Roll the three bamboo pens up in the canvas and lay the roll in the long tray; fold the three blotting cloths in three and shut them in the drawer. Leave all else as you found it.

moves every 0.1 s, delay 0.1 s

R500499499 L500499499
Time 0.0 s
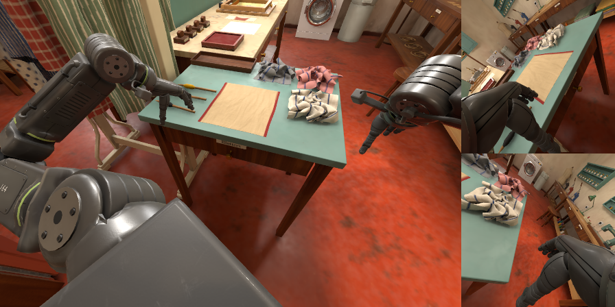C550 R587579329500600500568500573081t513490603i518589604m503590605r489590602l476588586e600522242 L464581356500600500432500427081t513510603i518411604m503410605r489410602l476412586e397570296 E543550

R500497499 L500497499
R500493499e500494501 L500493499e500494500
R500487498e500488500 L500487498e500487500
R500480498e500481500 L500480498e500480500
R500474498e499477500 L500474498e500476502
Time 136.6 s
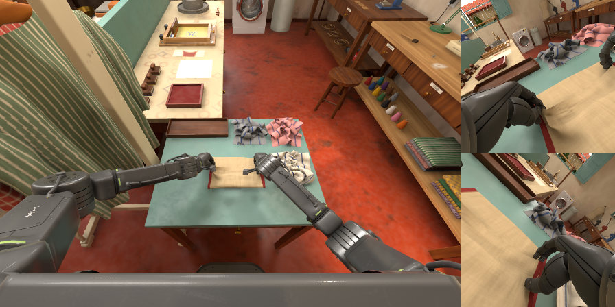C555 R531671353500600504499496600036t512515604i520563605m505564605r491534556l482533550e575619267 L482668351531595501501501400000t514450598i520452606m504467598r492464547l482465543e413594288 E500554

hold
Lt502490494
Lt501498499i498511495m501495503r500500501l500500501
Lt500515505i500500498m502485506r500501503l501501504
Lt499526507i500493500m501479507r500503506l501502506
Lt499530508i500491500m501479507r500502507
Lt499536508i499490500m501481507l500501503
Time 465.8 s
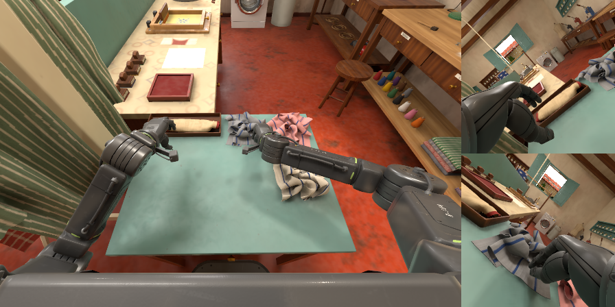C555 R526636365490593534500466594000t513534604i520541605m506541605r492535551l482534546e595590290 L456607342505593537500537407050t513492605i520430605m505429606r492466555l482467550e411615255 E500554

R500507499
R500506499
R500506499
R500506499
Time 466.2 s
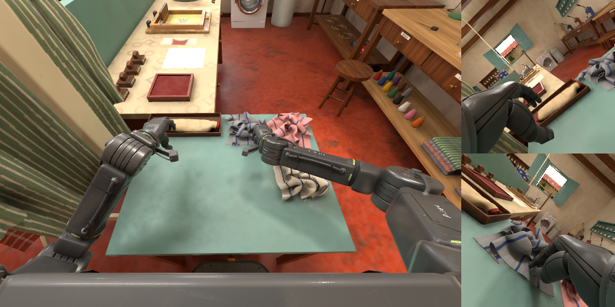C555 R526638365490593534500466594000t513534604i520541605m506541605r492535551l482534546e594591289 L456607342505593537500537407050t513492605i520430605m505429606r492466555l482467550e411615255 E500554

R500507499
R500506499t501508498i499494498m499495499
R500499499t501508497m499495498r500501498l500500498
Ri498494498r500500498
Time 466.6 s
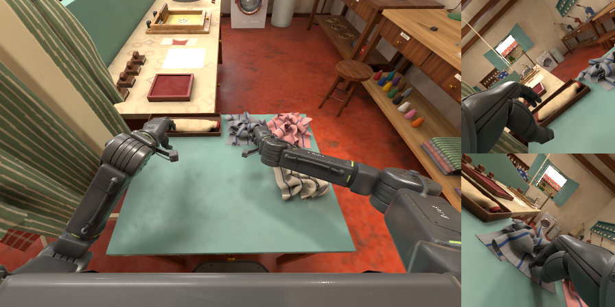C555 R526640366490593535500465594000t513536604i521541605m505542606r492535551l482534546e594592289 L456607342505593537500537407050t513492605i520430605m505429606r492466555l482467550e411615256 E500554

Rm500495498r500500498
Rr499501498l500501499
Ri498495498m500496498l500501499
Rl500501499
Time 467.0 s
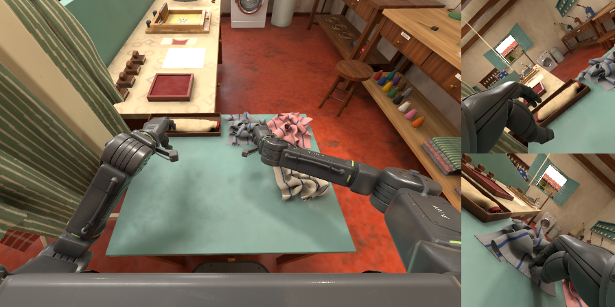C555 R526639365490593534500466594000t513535604i520540605m506540605r492536548l482534544e594592289 L456607342505593537500537407050t513492605i520430605m505429606r492466555l482467550e411615255 E500554

hold
Rr500500499
Rl500500499
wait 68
R500500499
R500501500
hold
R500501500
hold
hold
